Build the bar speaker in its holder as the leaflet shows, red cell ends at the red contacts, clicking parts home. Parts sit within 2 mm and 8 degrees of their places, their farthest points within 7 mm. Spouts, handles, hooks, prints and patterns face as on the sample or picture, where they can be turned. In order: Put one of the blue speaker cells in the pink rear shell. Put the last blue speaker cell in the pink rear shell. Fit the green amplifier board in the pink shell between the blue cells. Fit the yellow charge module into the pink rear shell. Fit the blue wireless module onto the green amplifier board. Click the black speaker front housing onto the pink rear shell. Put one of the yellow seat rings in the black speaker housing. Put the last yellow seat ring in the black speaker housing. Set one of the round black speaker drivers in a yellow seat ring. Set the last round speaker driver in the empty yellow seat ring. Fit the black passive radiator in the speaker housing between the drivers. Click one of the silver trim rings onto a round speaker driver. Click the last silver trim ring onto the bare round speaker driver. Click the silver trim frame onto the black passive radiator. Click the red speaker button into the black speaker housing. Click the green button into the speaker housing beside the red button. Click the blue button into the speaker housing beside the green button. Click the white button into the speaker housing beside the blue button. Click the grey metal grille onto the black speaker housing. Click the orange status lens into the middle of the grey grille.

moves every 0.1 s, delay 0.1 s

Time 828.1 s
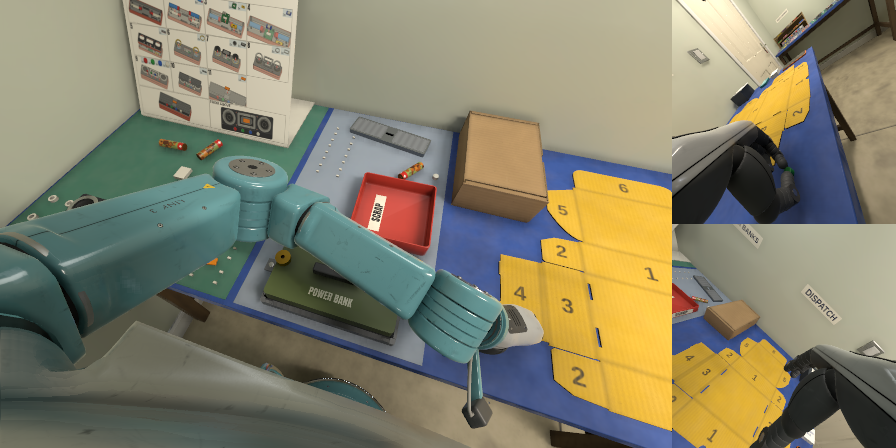C557 R625540250500600500530500595096t515488623i521606624m504606625e627550186 L560617269509600499403509478001t518466607i518444608m507456568e470574306 E518557

L500498500
L500496500m500500497
L500495500
L500494500
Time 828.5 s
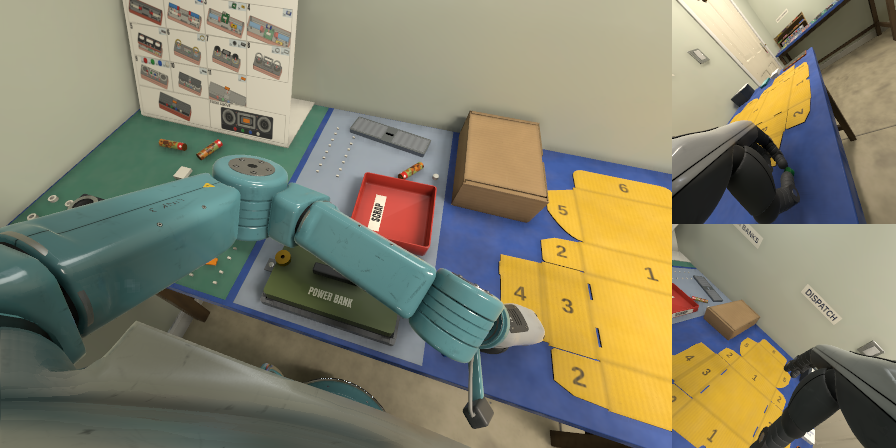C557 R625540250500600500530500595096t515488623i521606624m504606625e627550186 L559616269509600499403509478001t517466607i518444609m507456565e470574306 E518557

L500492500t501492496m500499498
L500493500
hold
hold
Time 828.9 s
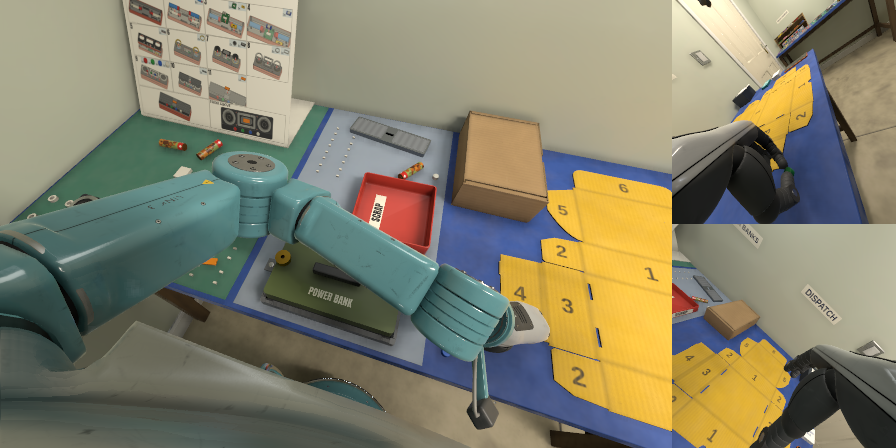C557 R625540250500600500530500595096t515488623i521606624m504606625e627550186 L559614269509600499403509478001t517466607i518444609m507455562e471573307 E518557

hold
L500488502
L499475505
L493466512
L483464519500499500500
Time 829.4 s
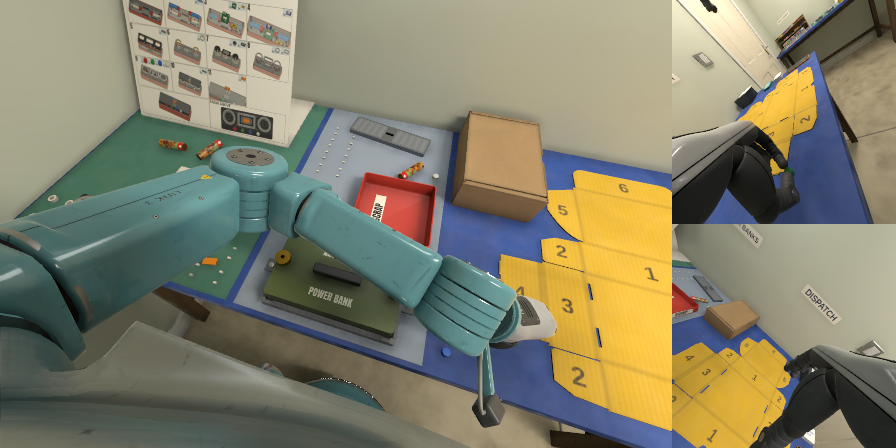C557 R625540250500600500530500595096t515488623i521606624m504606625e627550186 L559609270510600499403509478001t517466607i518444609m507455562e471570308 E518557

L469473527500498500500e469482520
L459485532500497500500
L454494534500497501500
L452499534500498501500
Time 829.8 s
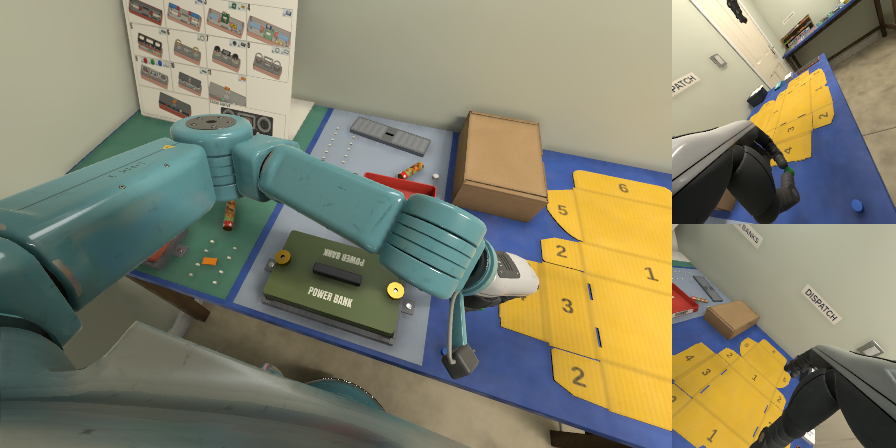C557 R625540250500600500530500595096t515488623i521606624m504606625e627550186 L548597280510599499404509475001t517466607i518444608m507455562e459564315 E518557

L452500534500498500500
L452501534500498500500e437490500
L452501533500497501500e437486496
L452500532500497501500
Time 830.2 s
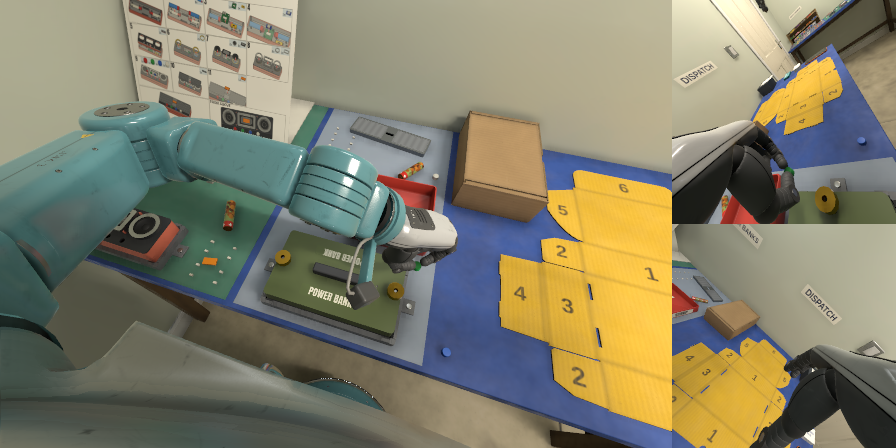C557 R625540250500600500530500595096t515488623i521606624m504606625e627550186 L527597295510599499404510472001t517466607i518444609m507455562e432561318 E518557

L450500530
L449500528500498500500
L447500526500497500500
L446500523500497501500
